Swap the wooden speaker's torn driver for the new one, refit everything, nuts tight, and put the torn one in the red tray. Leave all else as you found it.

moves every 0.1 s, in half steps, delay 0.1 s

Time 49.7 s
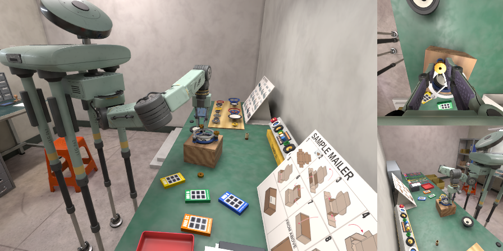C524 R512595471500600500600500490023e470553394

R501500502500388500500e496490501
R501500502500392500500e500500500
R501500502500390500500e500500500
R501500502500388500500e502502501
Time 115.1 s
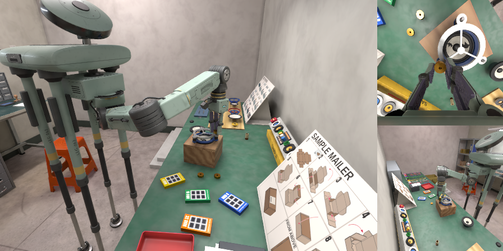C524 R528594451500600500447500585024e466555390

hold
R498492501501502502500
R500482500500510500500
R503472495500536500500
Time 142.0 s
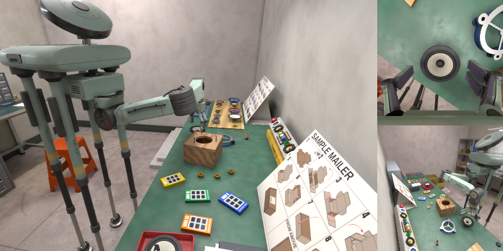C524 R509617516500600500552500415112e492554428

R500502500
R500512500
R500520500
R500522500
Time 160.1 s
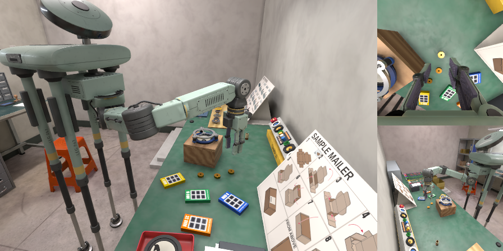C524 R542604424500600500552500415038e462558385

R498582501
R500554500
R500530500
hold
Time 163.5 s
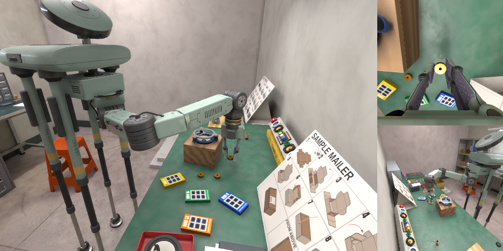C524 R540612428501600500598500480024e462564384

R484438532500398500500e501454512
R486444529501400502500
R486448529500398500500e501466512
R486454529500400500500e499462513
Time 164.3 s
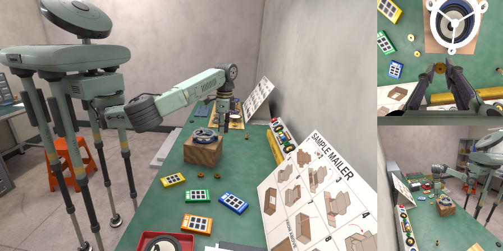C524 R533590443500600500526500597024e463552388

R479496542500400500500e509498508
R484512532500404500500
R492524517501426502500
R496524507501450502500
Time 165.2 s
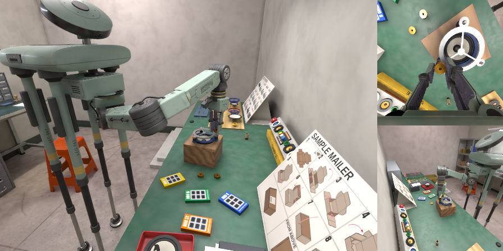C524 R528593451500600500442500582024e466555390

R502502499500492500500
R502506499
R500510500
R500510500
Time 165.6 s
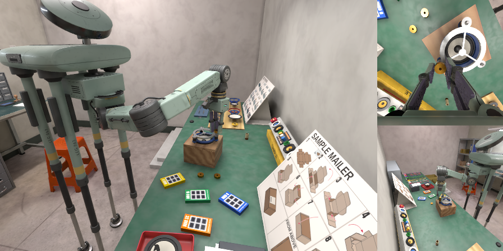C524 R529594451500600500439500580024e466555390

R500510500
hold
R500500500
hold
hold
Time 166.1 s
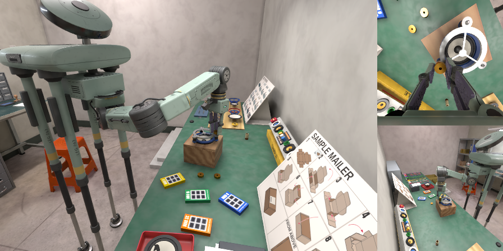C524 R528595451500600500439500580024e466556389

hold
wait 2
R502500499500514500500
R502500499500532500500
R502500499500564500500
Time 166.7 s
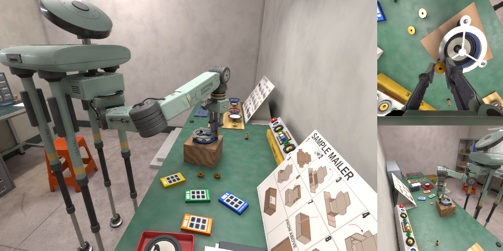C524 R528595451500600500445500584024e466556389

R502500499500594500500
R502500499500606500500
R502500499500608500500
R502500499500612500500
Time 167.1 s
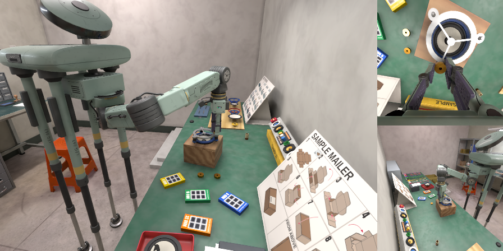C524 R528595451500600500509500600024e465552390

R502500499499614498500
R502500499499612498500
R502500499500610500500e493480504
R502500499500610500500e497490503
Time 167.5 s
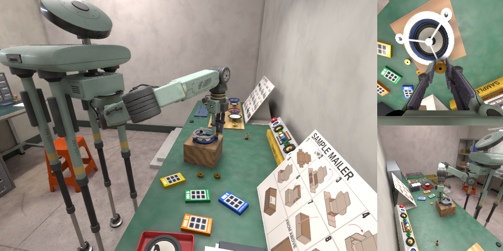C524 R528595451500600500579500561024e462545390

R502500499499610498500e496492501
R502500499500612500500e502502499
R502500499500610500500
R502502499500612500500e502502501
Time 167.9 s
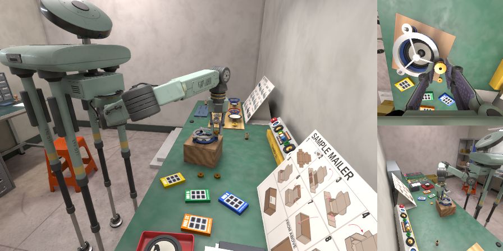C524 R528595451500600500599500485024e462544391

R504502499498612501500e500502500
R504502499498612501500e504510499
R502502499499614498500e500500500
R502502499499612498500e499502498
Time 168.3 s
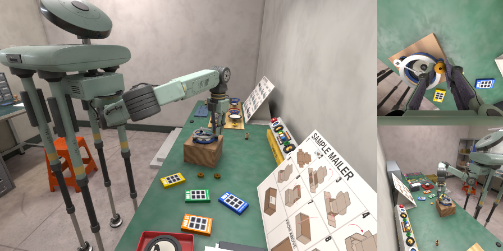C524 R528595451499600500557500418024e462544391

R501502498500612500500e500500500
R501502498500610500500e498496501
R501502498498612501500e502502499
R501502498500612500500
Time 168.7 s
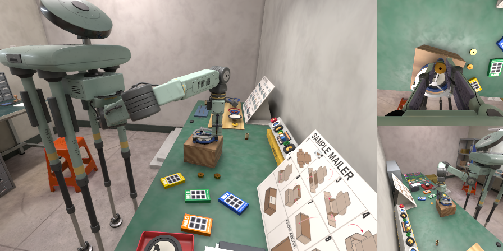C524 R528595451500600500478500402024e462544391

R501502498500608500500e502504499
R501502498498610501500e500502500
R501502498500610500500e500502500
R501502498500610500500e500500500
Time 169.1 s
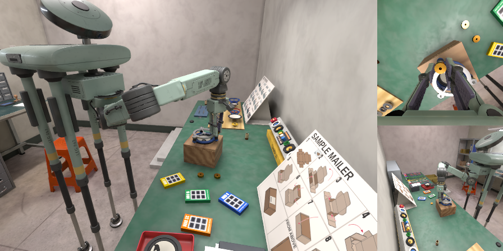C524 R528595451500600500414500449024e462544391

R501502498498610501500
R502502499498612501500e497490503
R502502499500604500500e500500500
R502502499500564500500
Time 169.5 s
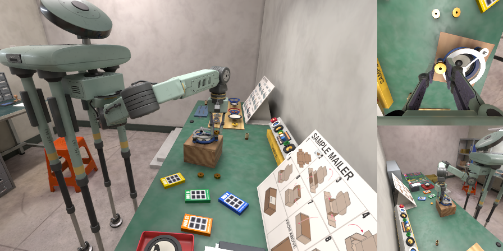C524 R528595451500600500404500527024e461542391

R500502500500526500500
hold
hold
R502502499500484500510
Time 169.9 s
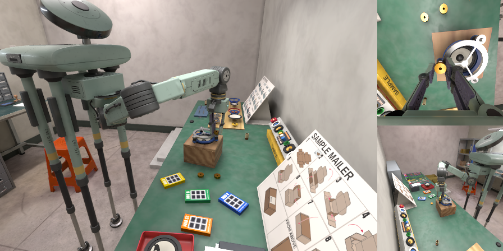C524 R528595451500600500411500546024e461542391

R502502499500466500509
R502502499500434500500
R500500500500406500500e512536492
R500500500500394500500
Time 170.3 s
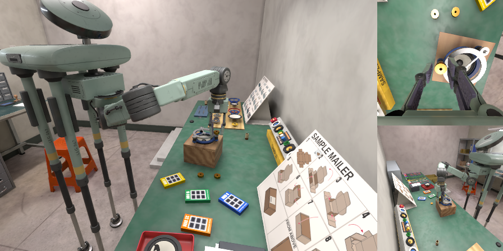C524 R529595451500600500401500511034e462544391

R500500500500392500500
R500500500500388500500
R498500501500390500500
R500500500500392500500e502502501
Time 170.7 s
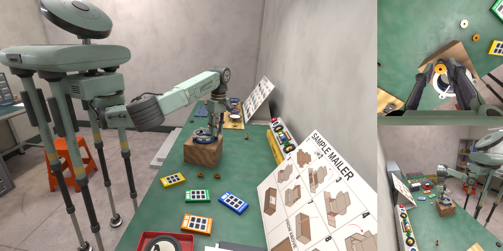C524 R528595451500600500424500436033e465551390

R500500500500392500500
R500498500500390500500e502506499
R501500502500390500500e498494501
R501500502500392500500
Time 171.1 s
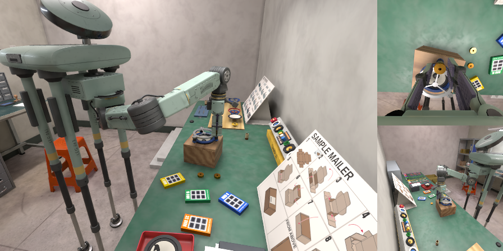C524 R528595451500600500494500400033e465553389

R500500500500390500500e500498500
R500500500500390500500e498498499
R500500500500390500500
R500500500500390500500e498496501
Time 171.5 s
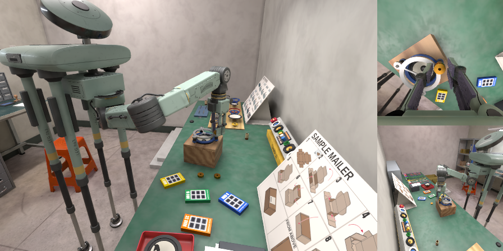C524 R528595451500600500568500427033e465552390

R500500500500390500500
R500498500500390500500e502506499
R500500500500390500500e498496501
R500500500500388500500e498494501
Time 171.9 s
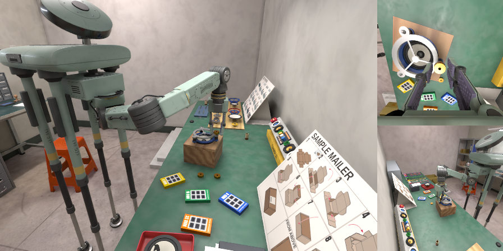C524 R529595451500600500600500500033e466553390

R500500500500390500500e502504499
R500500500500390500500e498494501
R500500500500392500500
R500500500500392500500e500500500
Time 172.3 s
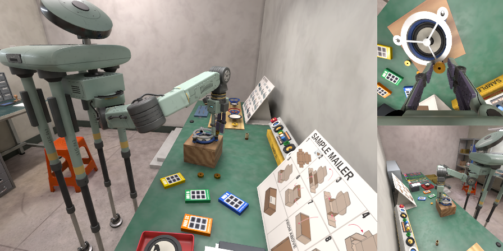C524 R529595451500600500568500573033e465552390

R501500502500392500500e498494501
R500500500500390500500
R500500500500392500500
R502500499500390500500
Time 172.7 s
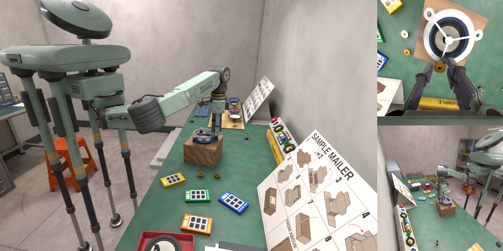C524 R528595451500600500495500600033e465553390

R500500500500396500500e504510501
R501500502500434500500
hold
R500500500500496500500
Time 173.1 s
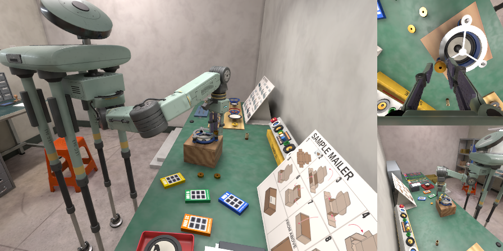C524 R529595452500600500440500580033e467556390

hold
hold
R500500500500514500487
R500500500500534500500
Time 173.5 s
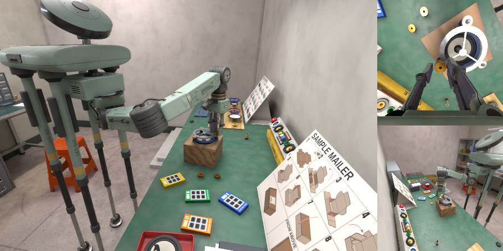C524 R529595451500600500440500580033e467556390

R500500500500564500500
R500500500500592500500
R500500500500606500500e488464503
R501500502500610500494
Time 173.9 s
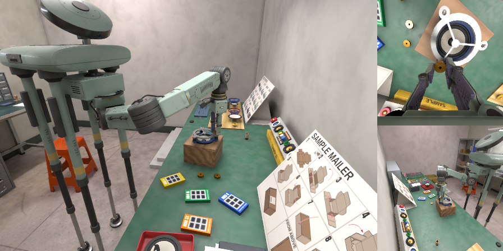C524 R529595451500600500489500599025e465553390

R499500502500610500500
R499500502500608500500
R499500502500612500500
R501500504500610500500e497490503
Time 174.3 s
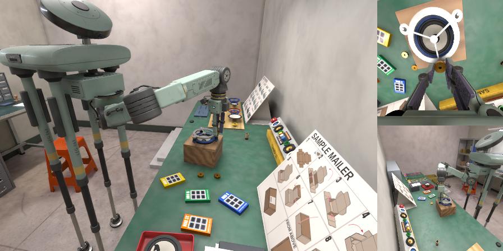C524 R529595451500600500566500575024e463546390

R501500504500608500500
R502500506502610499500e502502499
R502500506501610498500e501506498
R504500505501610498500e500500500
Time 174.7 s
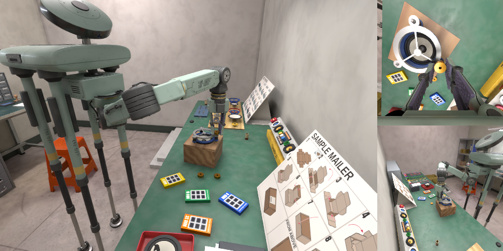C524 R528595451500600499600500504024e462543391

R504500505502610499500e502504499
R505500503501612498500
R505500503501610498500e502504499
R505500503499608498500e504506501
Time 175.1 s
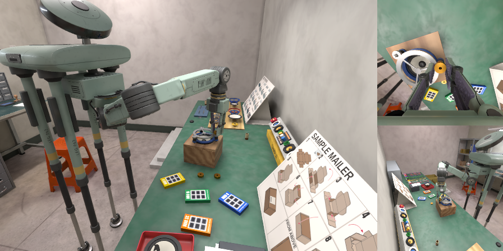C524 R528595451500600500571500430024e462543391

R505500503499610498500e506512498
R505500503499612498500
R505500503501610498500e502502501
R504500501499610498500e502506499
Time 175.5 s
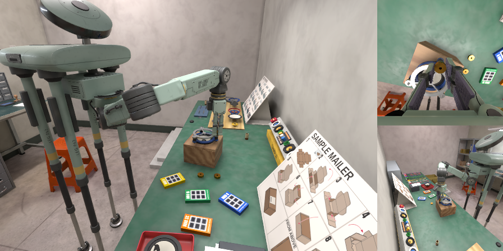C524 R528595451499600500499500400024e462543391

R504500501499610498500e500500500
R504500501499610498500e502502499
R504500501499610498500
R504500501499612498500e502504499
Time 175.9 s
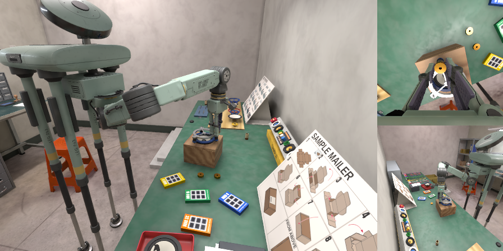C524 R528595451499600500426499433024e462544391

R504500501499608498500e502504499
R502500501500610500500
R502500501500612500500e499494502
R502500501499606498500e500502500
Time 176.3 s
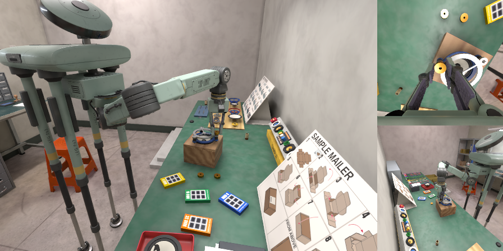C524 R528595451499600500400500507024e462542391

R502500501499564498500
hold
hold
R502500501502500499500
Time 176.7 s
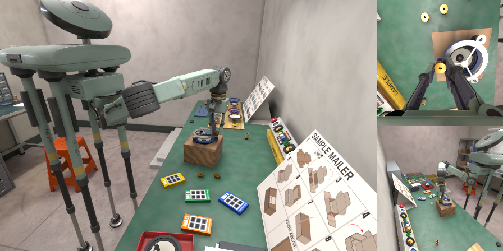C524 R528595451500600500411500545024e462542392

hold
hold
R500500500500500500500
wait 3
R502500501500484500510
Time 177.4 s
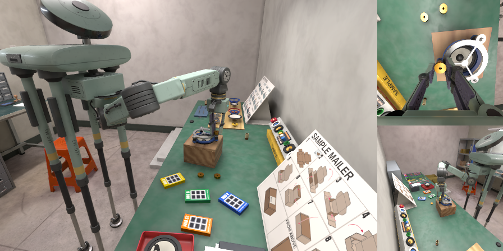C524 R528595451500600500411500546024e461542391

R502500501500466500509
R502500501500434500500
R500500500500406500500
R500500500500392500500
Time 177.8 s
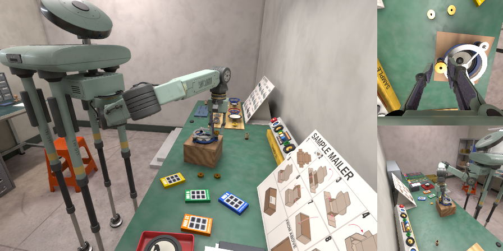C524 R529595452500600500402500521033e462544391

R500500500500390500500
R500500500500390500500e513538494
R500502500500390500500
R500502500500390500500e502506499
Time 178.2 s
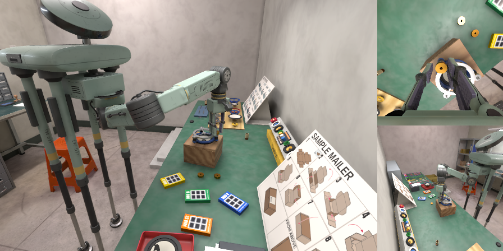C524 R529595452500600500417500445033e465551390

R498500501500390500500
R498498501500392500500e499504498
R500500500500388500500e496492499
R502500499500388500500
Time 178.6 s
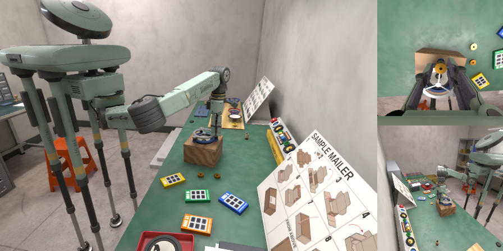C524 R528595452500600500483500401033e466553390

R500500500500390500500e502506499
R500500500500390500500e498498499
R500500500500390500500
R498500501500390500500e500500500
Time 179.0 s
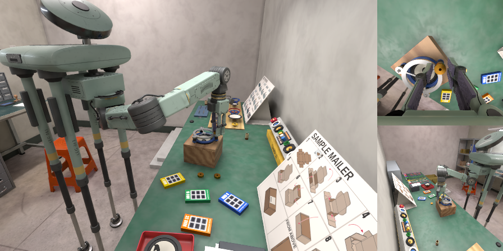C524 R529595452500600500560500420033e465553390

R500500500500390500500e498494501
R500500500500392500500
R500500500500392500500e498494501
R500500500500392500500
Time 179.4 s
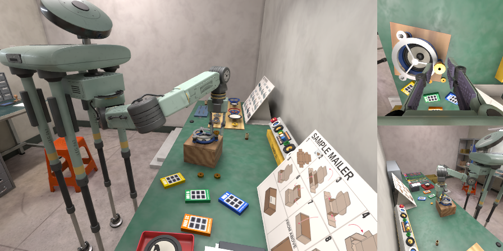C524 R528595452500600500599500490033e466553390

R500498500500390500500e500502500
R500502500500388500500e498494501
R500500500500390500500
R500498500500390500500e504508501
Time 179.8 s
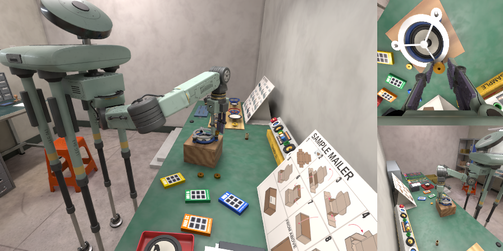C524 R529595452500600500576500565033e465552390

R500500500500390500500e499494502
R500500500500390500500
R500500500500390500500
R500502500500392500500
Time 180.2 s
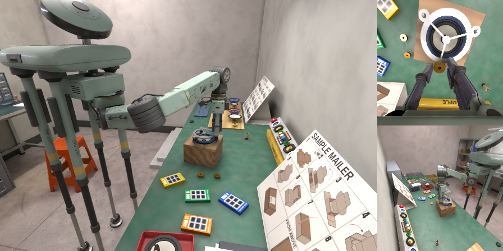C524 R528595452500600500504500600033e465553390

R500502500500400500500
R500500500500436500500
hold
hold
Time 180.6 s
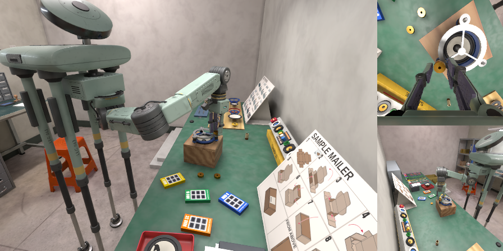C524 R528595452500600501441499580033e467559390

hold
R500500500500514500487
R500500500500532500500
R500500500500564500500
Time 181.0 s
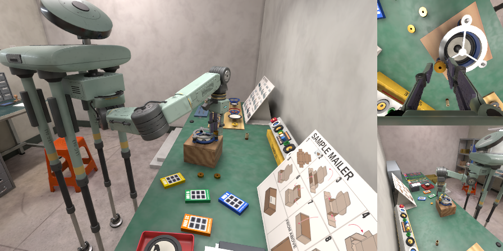C524 R529595452500600500443500582033e467558390

R500500500500592500500
R498500501500608500500
R499500502500610500500e488464503
R499500502500610500494
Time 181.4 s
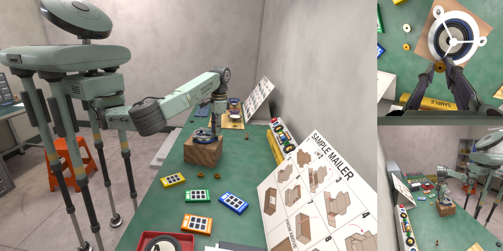C524 R529595451500600500500500600025e466554389

R499500502500610500500
R499500504500608500500
R499500504500610500500
R499500504500610500500e495482506
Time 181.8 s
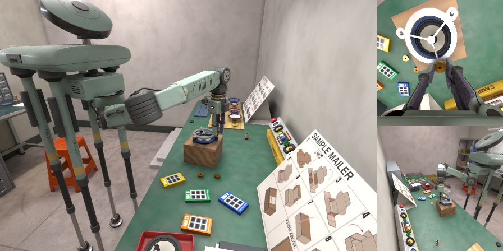C524 R529595451500600500573500569024e463547390

R500500506500612500500e499494502
R502500506502608499500e501496502
R502500506502608499500e502500501
R502500506502612499500e501496502
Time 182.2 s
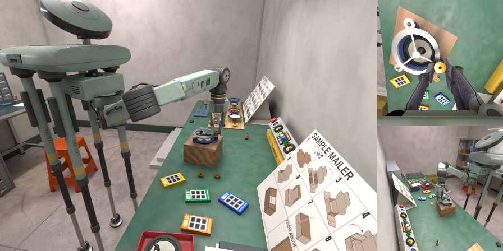C524 R528595451500600499600500495024e462544391

R504500505502610499500e504506501
R504500505501612498500e502500501
R506500505501610498500e502502501
R506500505501608498500e502502501
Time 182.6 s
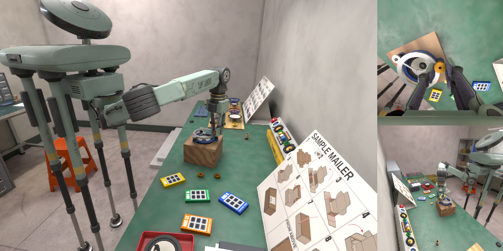C524 R528595451499600499563500423024e462544391

R506500505499610498500e501496502
R506500505499610498500e502502501
R505500503499610498500e502504499
R505500503501610498500e504508499
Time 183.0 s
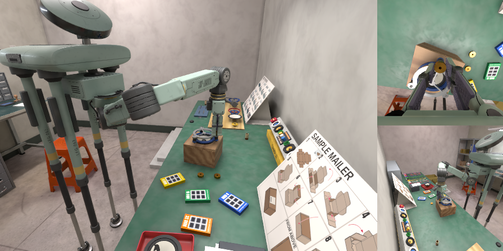C524 R528595451499600499488499401024e462544391

R504500501499610498500
R504500501499608498500e502504499
R504500501499610498500e502504499
R504500501499612498500e502504499
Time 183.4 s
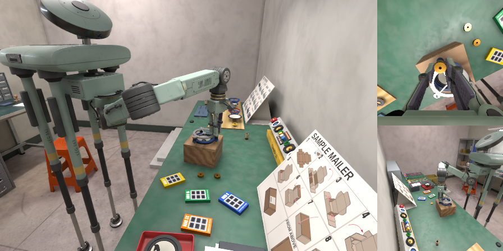C524 R528595452499600500420499440024e462544391

R504500499499612498500e500500500
R504500499499612498500
R502500499500602500500
R502500499500564500500
